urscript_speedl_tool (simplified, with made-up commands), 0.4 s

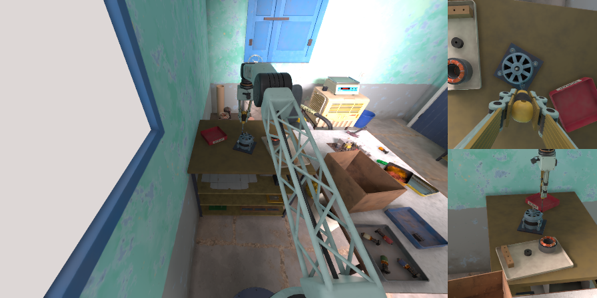R 151 612 1054, 0 100 0, -100 0 3, 29. Base. Camera 837, 0 66 75, 100 0 0

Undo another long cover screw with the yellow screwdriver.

speedl(in_tool([0.000, 0.000, 0.001, 0.01, 0.00, 1.54]), a=5)
rq_move(255)
set_base([0.000, 0.000, 0.000])
